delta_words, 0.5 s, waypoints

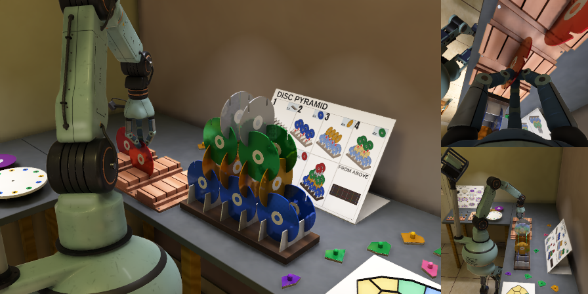R -244 569 1401, 0 100 -1, 71 1 70, 0, tips 0 -8 146, 5 4 145, -6 4 146. Base. Camera 687, 0 38 92, 100 -1 0

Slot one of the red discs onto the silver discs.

R right 13 up 87 near 8 open 22t500522486i475484479m525485479
